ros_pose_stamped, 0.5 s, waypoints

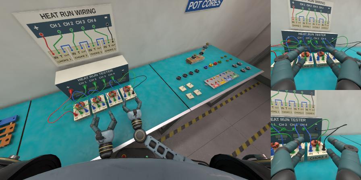R 432 31 112, 96 26 4, 26 -97 3, 60, tips 19 -38 131, 19 38 131, -19 38 131, -19 -38 131. L 307 170 155, 96 26 2, 26 -96 6, 59, tips 18 38 131, 19 -38 131, -19 -38 131, -19 38 131. Base. Head 0 53. Camera 125 1 629, 61 0 -80, 0 -100 0
right_pose: {position: {x: 0.4316, y: 0.0313, z: 0.1125}, orientation: {x: -0.685, y: -0.102, z: -0.716, w: 0.084}}
right_gripper: {position: 0.0598}
right_thumb: {thumb_x: 0.0185, thumb_y: -0.0380, thumb_z: 0.1312}
right_index: {index_x: 0.0186, index_y: 0.0379, index_z: 0.1309}
right_middle: {middle_x: -0.0186, middle_y: 0.0378, middle_z: 0.1311}
right_ring: {ring_x: -0.0186, ring_y: -0.0380, ring_z: 0.1313}
left_pose: {position: {x: 0.3068, y: 0.1704, z: 0.1552}, orientation: {x: -0.691, y: -0.114, z: -0.710, w: 0.073}}
left_gripper: {position: 0.0594}
left_thumb: {thumb_x: 0.0184, thumb_y: 0.0379, thumb_z: 0.1310}
left_index: {index_x: 0.0186, index_y: -0.0377, index_z: 0.1314}
left_middle: {middle_x: -0.0186, middle_y: -0.0375, middle_z: 0.1312}
left_ring: {ring_x: -0.0186, ring_y: 0.0377, ring_z: 0.1313}
base: {forward: 0.0000, left: 0.0000, turn_left: 0.000}
head: {pan: -0.001, tilt: 0.920}

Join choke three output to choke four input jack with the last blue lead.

finished: true
